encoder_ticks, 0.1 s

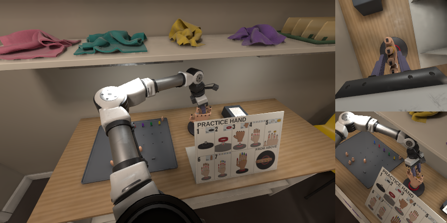R joints -24 103 92 93 69 68 25, 738 -295 173, -1 -37 -93, -100 2 0, 34. Torso joints 631. Base. Camera 253 -14 629, 73 -12 -67, -16 -99 0
1777,3217,3094,3104,2828,2818,2329,34,631,0,0,2048

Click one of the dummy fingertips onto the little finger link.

1690,3216,3079,3156,2822,2813,2335,25,630,0,0,2048
